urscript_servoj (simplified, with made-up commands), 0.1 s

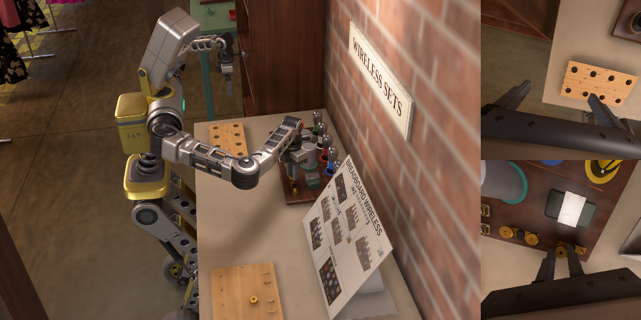R joints 78 36 -81 92 -99 93 -155, 478 -160 80, 0 0 -100, 50 -86 0, 22. L joints 107 93 -90 128 -80 104 -143, 290 370 192, 0 0 -100, 0 -100 0, 110. Torso joints 374. Base. Camera 241 -1636 1216, 3 82 -58, 99 -9 -7
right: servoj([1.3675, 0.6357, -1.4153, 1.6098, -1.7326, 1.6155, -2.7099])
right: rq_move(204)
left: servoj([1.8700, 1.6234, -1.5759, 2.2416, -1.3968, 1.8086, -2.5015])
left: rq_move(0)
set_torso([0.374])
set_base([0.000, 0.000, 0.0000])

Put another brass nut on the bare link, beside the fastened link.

right: servoj([1.3632, 0.6348, -1.4146, 1.6014, -1.7277, 1.6128, -2.7172])
right: rq_move(226)
set_base([0.000, 0.000, 0.0002])
